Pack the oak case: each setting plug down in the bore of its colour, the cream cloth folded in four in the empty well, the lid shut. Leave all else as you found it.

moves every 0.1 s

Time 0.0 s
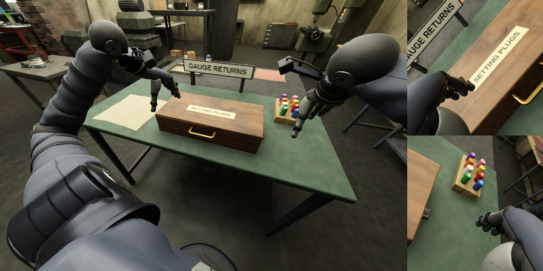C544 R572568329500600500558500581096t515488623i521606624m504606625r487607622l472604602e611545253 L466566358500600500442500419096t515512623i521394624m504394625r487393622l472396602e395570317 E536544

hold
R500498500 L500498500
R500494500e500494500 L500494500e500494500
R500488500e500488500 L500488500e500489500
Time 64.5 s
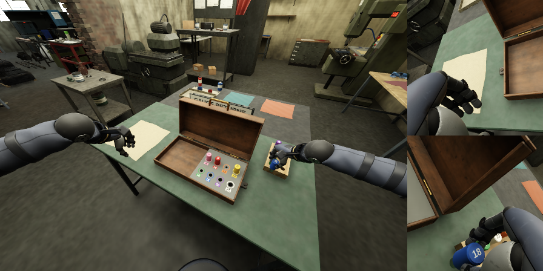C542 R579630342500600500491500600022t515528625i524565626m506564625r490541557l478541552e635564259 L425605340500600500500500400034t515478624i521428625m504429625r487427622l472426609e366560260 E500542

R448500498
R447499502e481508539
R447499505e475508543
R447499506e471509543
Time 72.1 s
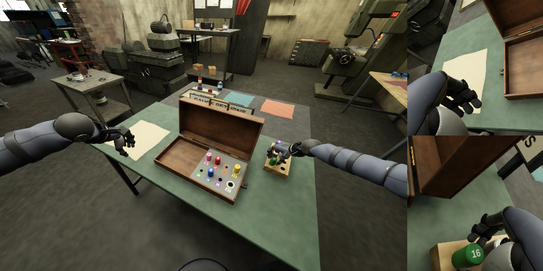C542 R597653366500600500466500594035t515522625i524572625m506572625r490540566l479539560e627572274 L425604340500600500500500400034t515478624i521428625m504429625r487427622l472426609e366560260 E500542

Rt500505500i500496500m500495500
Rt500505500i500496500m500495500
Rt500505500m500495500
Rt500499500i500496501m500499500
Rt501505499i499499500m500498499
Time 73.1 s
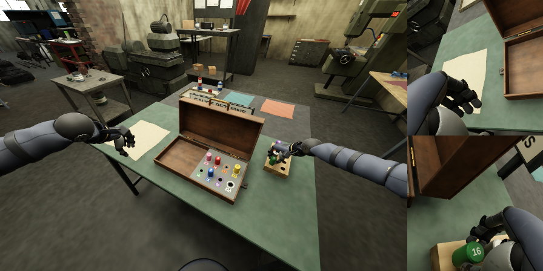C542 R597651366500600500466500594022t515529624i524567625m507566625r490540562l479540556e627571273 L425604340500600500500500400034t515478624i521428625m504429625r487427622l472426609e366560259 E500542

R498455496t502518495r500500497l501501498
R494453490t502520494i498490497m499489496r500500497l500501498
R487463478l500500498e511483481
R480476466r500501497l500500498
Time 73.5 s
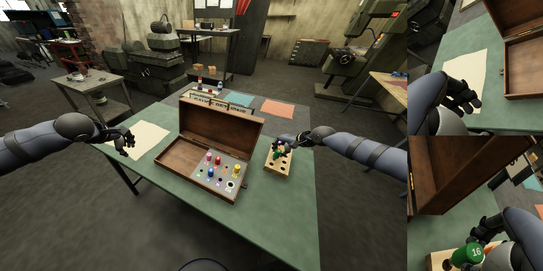C542 R594632361500600500466500594022t515529624i524566625m506565626r490540559l479541554e632564267 L425604340500600500500500400034t515478624i521428625m504429625r487427622l472426609e366560260 E500542

R474489460l500501498
R469497461
R461500469
R455500480r500501499l500500499
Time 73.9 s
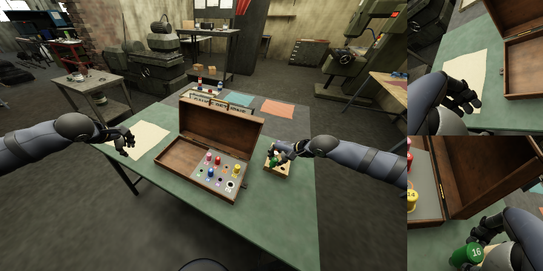C542 R581629345500600501466500594022t515529624i524566625m506565626r490541557l478542552e635562259 L425604340500600500500500400034t515478624i521428625m504429625r487427622l472426609e366560260 E500542

R451500492
R449500502e486505533
R449500507r499501499e481504539
R449499509e477504541
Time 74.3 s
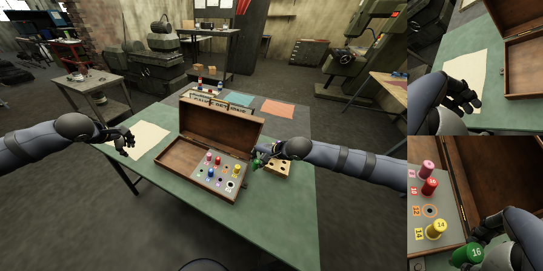C542 R559630344500600500466500594022t515529624i524566625m506565626r490542556l478541551e629565272 L425605340500600500500500400034t515478624i521428625m504429625r487427622l472426609e366560260 E500542

R449499509
R449500508
R450500508
R450499509
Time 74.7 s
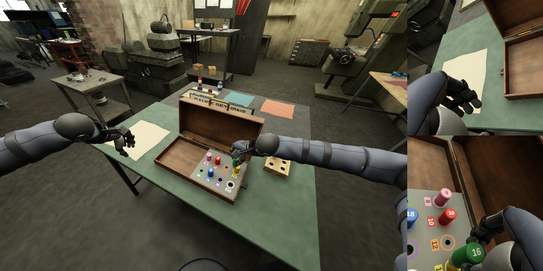C542 R536630348500600500466500594022t515529624i524566625m506565626r490543556l478542551e616568289 L425604340500600500500500400034t515478624i521428625m504429625r487427622l472426609e366560260 E500542

R450499509e463505533
R449500509e461502531
R449500508
R451501508
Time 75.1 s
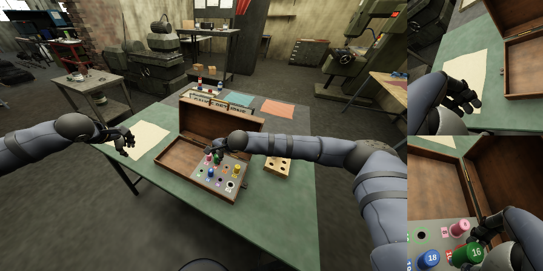C542 R517630351500600499466501594022t515529624i524566625m506565626r490543556l478542551e599570303 L425605340500600500500500400034t515478624i521428625m504429625r487427622l472426609e366560260 E500542

R456512508
R463524506
R478533503e477518505
R493534501e489516500
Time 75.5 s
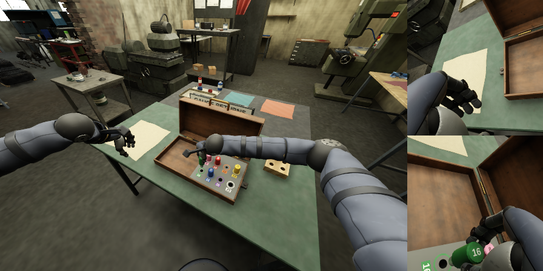C542 R498639354501600499466501594022t515529624i524566625m506565626r490543556l478542551e584577308 L425605340500600500500500400034t515478624i521428625m504429625r487427622l472426609e367560260 E500542

R500521500
hold
hold
hold
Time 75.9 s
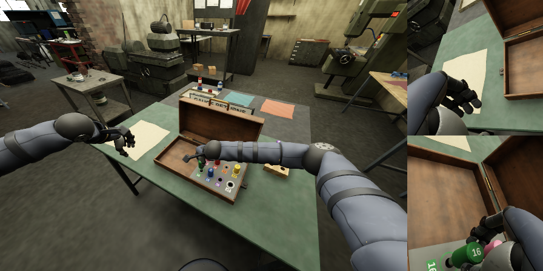C542 R498645355500600500466500594022t515529624i524566625m506565626r490543556l478542551e582579308 L425604340500600500500500400034t515478624i521428625m504429625r487427622l472426609e366560260 E500542

R501503499501500500500
R501505499502500500500
R501506499
R501506499
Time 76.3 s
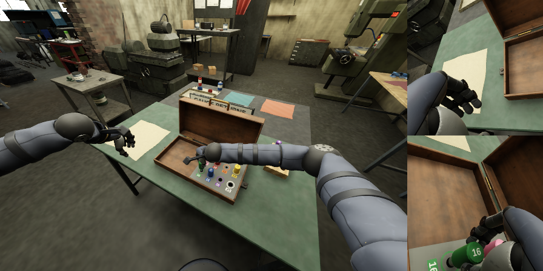C542 R498646354500600501466499594022t515529624i524566625m506565626r490543556l478542551e583581308 L425604340500600500500500400034t515478624i521428625m504429625r487427622l472426609e366560260 E500542

R500506500
R500505500
R500503500t501520493
hold
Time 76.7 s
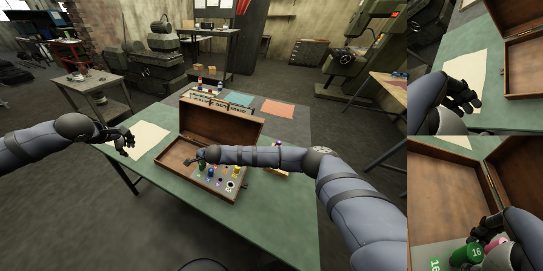C542 R498649354500600502466499594022t515529624i524566625m506565626r490543556l478542551e582582307 L425605340500600500500500400034t515478624i521428625m504429625r487427622l472426609e366560260 E500542

hold
R500505499
R500510499
R500512500
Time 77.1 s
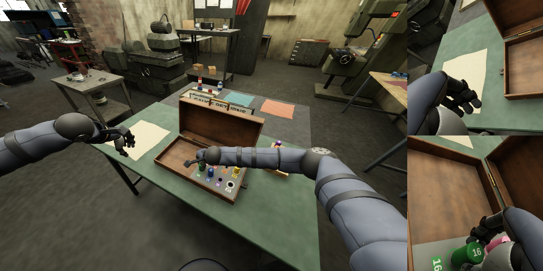C542 R498651354500600501466499594022t514529624i524566625m506565626r490543556l478542551e582584307 L425604340500600500500500400034t515478624i521428625m504429625r487427622l472426609e366560260 E500542

R500511500t501515496i499493498m500492497
Rt500505499i500498499m500497499
R501502500t500499500i500501500m500501500
Rt500498500i500502500m500502500
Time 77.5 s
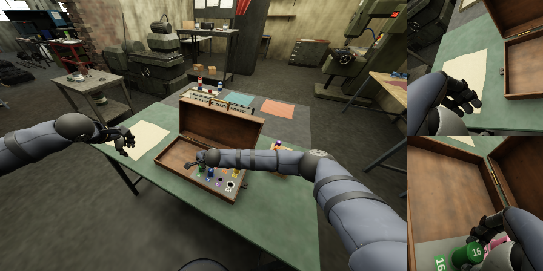C542 R498654355500600502466498594024t514528624i524567625m506566626r490543556l478542551e581585307 L425604340500600500500500400034t515478624i521428625m504429625r487427622l472426609e366560260 E500542

Rt500497500i500503500m500503500
Rt500496500i500504500m500504500
Rt500493500i500507500m500507500r500500503l501498502
Ri500503500r500499503l501498506
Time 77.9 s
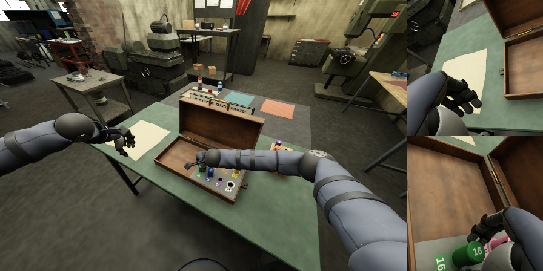C542 R498654354500600501466499594032t514524624i524571625m506569626r490543556l478541551e581585306 L425605340500600500500500400034t515478624i521428625m504429625r487427622l472426609e366560260 E500542

Rt501497500i500501500r500498507l500500504
Rr500499503l500500502
R500497500r500500502l500500502
R500483500r500500502
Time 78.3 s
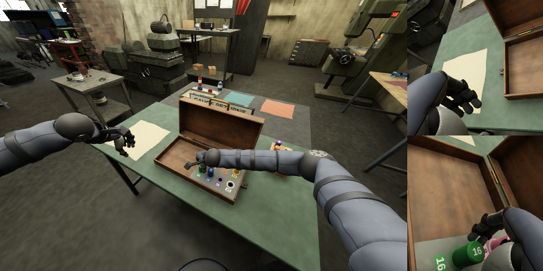C542 R498654354500600502466499594039t515520624i524574625m506574626r490541562l478540556e582585307 L425604340500600500500500400034t515478624i521428625m504429625r487427622l472426609e366560260 E500542

R502467499e507481504
R511460498r500500502l501500502e514474503
R521461496r500500502
R535475494r500500502
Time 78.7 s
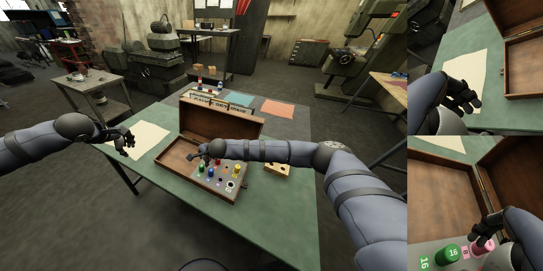C542 R501640354500600502466498594039t515520624i524574625m506574626r490541564l478540558e588576307 L425605340500600500500500400034t515478624i521428625m504429625r487427622l472426609e366560260 E500542

R547490492l500499501
R552498491499500500500e544491476
R552500490e542490473
R551500491e540491470
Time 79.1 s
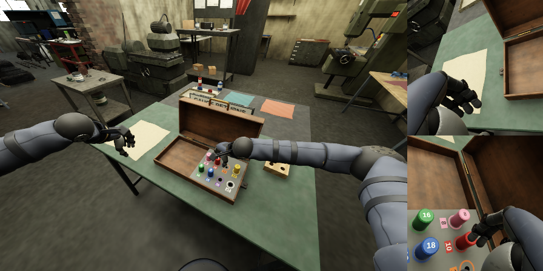C542 R524635350500600502466499594039t515520624i524574625m506574626r490541566l478539560e607572297 L425604340500600500500500400034t515478624i521428625m504429625r487427622l472426609e366560260 E500542

R550500491
R550500491
R551500491499500500500
R552500491
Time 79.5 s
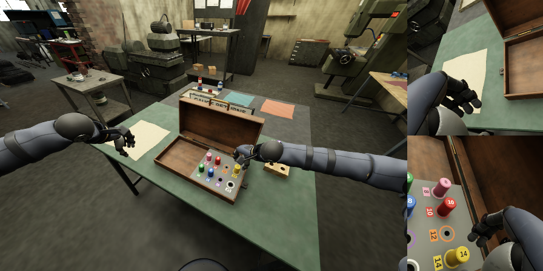C542 R547635346500600501466499594039t515520624i524574625m506574626r490541566l478539560e623569281 L425605340500600500500500400034t515478624i521428625m504429625r487427622l472426609e366560260 E500542

R551500491
R551500493e521489464
R551500498499500500500e517487468
R550500506
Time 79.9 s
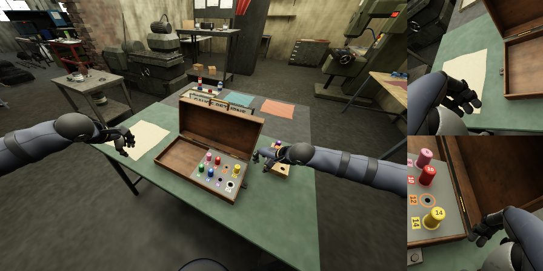C542 R569635343500600501466499594039t515520624i524574625m506574626r490541566l478539560e632564265 L425605340500600500500500400034t515478624i521428625m504429625r487427622l472426609e366560260 E500542

R549500515
R545500525
R539500533
R533500539
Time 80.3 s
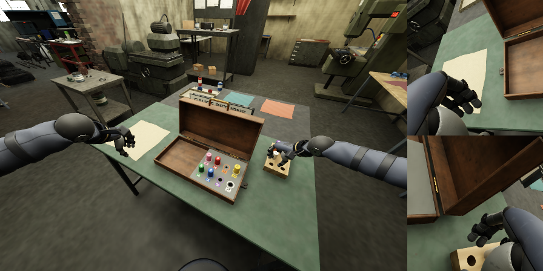C542 R589636353500600500466500594039t515520624i524574625m506574626r490541566l478539560e633563263 L425605340500600500500500400034t515478624i521428625m504429625r487427622l472426609e366560260 E500542

R528500542
R526502543
R525507541
R519518530
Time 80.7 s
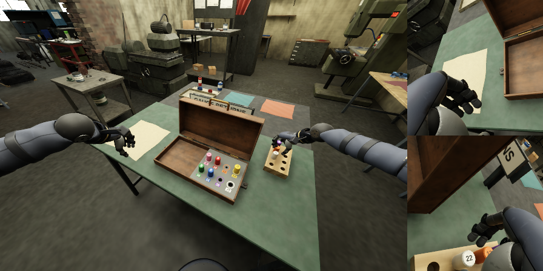C542 R600636370500600500466500594039t515520624i524574625m506574626r490541566l478539560e627566275 L425605340500600500500500400034t515478624i521428625m504429625r487427622l472426609e366560260 E500542

R511527517e486513520
R505520507
hold
R500500499
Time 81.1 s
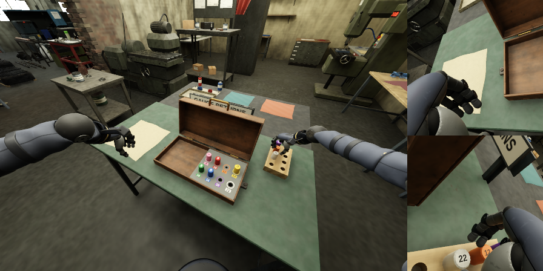C542 R604644377500600500466500594039t515520624i524574625m506574626r490541566l478539560e623570280 L425605340500600500500500400034t515478624i521428625m504429625r487427622l472426609e366560259 E500542

hold
R499502500
R499510501
R500518501
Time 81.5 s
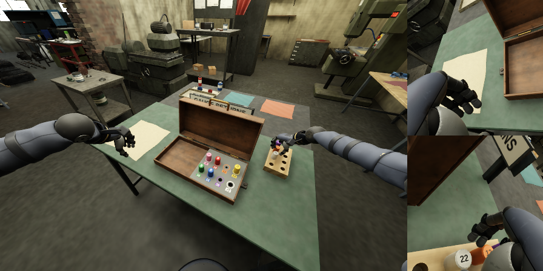C542 R604646377500600500466500594039t515520624i524574625m506574626r490541566l478539560e623571281 L425605340500600500500500400034t515478624i521428625m504429625r487427622l472426609e366560260 E500542

R501521500
R501519500
R500511500
hold
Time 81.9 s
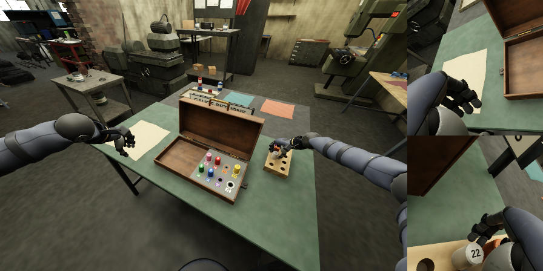C542 R604654377500600500466500594039t515520624i524574625m506574626r490541566l478539560e621575282 L425605340500600500500500400034t515478624i521428625m504429625r487427622l472426609e366560260 E500542

hold
Rt500504500i500496500m500495500
Rt500505500m500494500
Rt500505500i500496500m500494500
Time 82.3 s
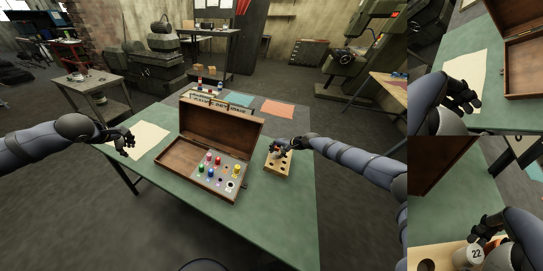C542 R604654377500600500466500594031t515524624i524570625m506569626r490541566l478539560e621575282 L425605340500600500500500400034t515478624i521428625m504429625r487427622l472426609e366560260 E500542

Rt500504500i500496500m500494500
Rt500504500i500496500m500494500
Rt500499500i500496500m500494500
Ri500496500m500499499
Ri500495500
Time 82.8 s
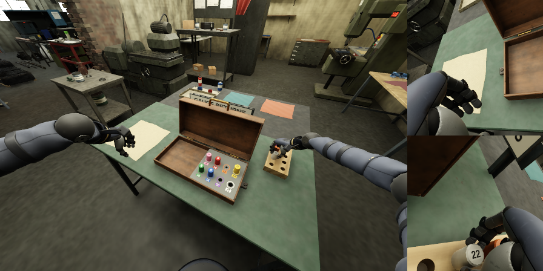C542 R604654377500600500466500594026t515523625i524565625m506564626r490541566l478539560e621575282 L425605340500600500500500400034t515478624i521428625m504429625r487427622l472426609e366560260 E500542

Ri500495500
Rt500509498i499498499m500495499l501500499
Rt501516496i499496498m500492498r500500497l501500497
Rt501511498i499498499m500495499
R500497500t501512497i499496498m500495498r500500497l501500497
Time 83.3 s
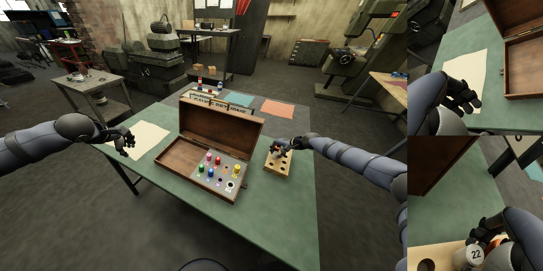C542 R604654377500600500466500594023t515525624i524564625m506563625r490541563l479539557e621575282 L425605340500600500500500400034t515478624i521428625m504429625r487427622l472426609e366560260 E500542

R500483500t501513497i499494498m500494497r500500497l501501497
R500467499t501514497m500493497
R498454496t501516496i499493498m499492497r500500497l500500498e512476490
R494452490t501518495i499492498m499491497r500501497l500500498e513475488
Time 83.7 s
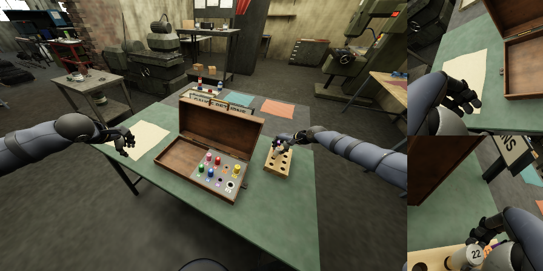C542 R604641376500600500466500594023t515526624i524564625m506563625r490540560l479540554e624569279 L425605340500600500500500400034t515478624i521428625m504429625r487427622l472426609e366560259 E500542

R487462478t502520494i498491497m499490496l500500498e516479479
R480476467r500501498l500501498e517485473
R476488460r500501498e516492470
R474496458l500501499e513495473
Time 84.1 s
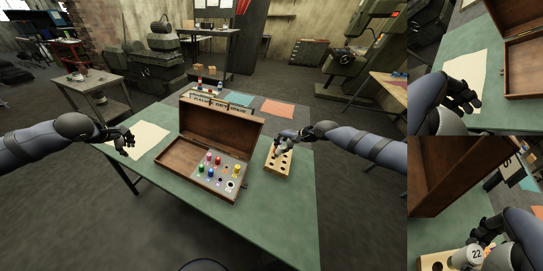C542 R598630366500600501466499594022t515526624i523564625m505562625r490541557l479540552e631562268 L425604340500600500500500400034t515478624i521428625m504429625r487427622l472426609e366560260 E500542

R471500458e510496477
R468500461t501519495r499501499l500501499
R464500465
R460500470
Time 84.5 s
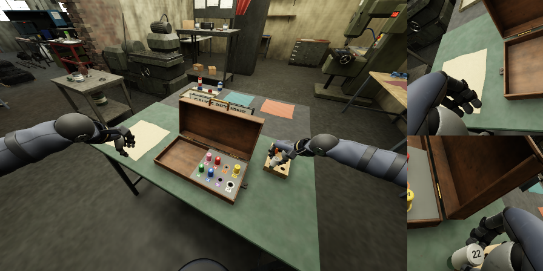C542 R582630346500600501466499594022t515526624i523564625m505562625r490543556l478541551e635561259 L425605340500600500500500400034t515478624i521428625m504429625r487427622l472426609e366560260 E500542

R455499476
R452500482
R451500488
R450500492e485503533
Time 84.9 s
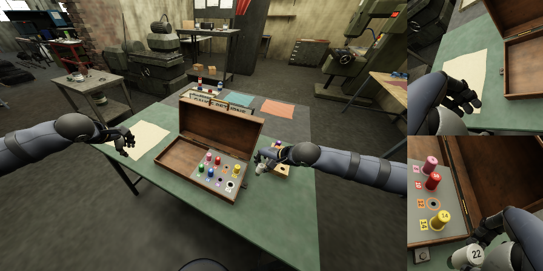C542 R562630338500600500466500594022t515526624i523564625m505562625r489543556l478542551e632563266 L425605340500600500500500400034t515478624i521428625m504429625r487427622l472426609e366560260 E500542

R449500494
R450501495
R455513494
R463524495
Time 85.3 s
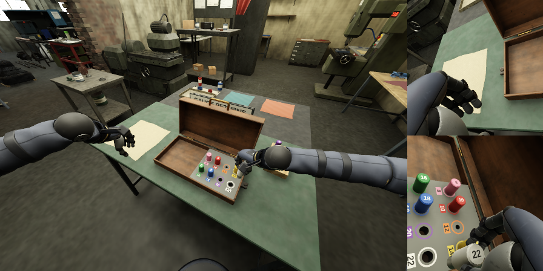C542 R540632335500600500466500594022t515526624i523564625m505562625r489543556l478542551e623567282 L425604340500600500500500400034t515478624i521428625m504429625r487427622l472426609e366560260 E500542

R479532497
R493533499
R499521499e496509502
hold
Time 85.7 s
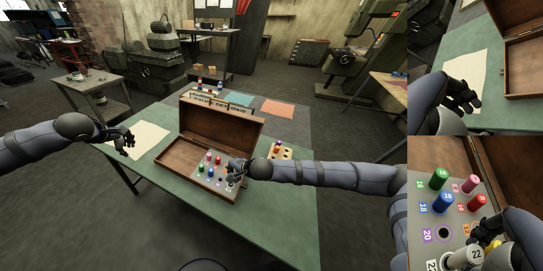C542 R534645334500600500466500594022t515526624i523564625m505562625r489543556l478542551e617574286 L425604340500600500500500400034t515478624i521428625m504429625r487427622l472426609e366560259 E500542

Rt500519495i499491498
hold
hold
R500501501500500499500
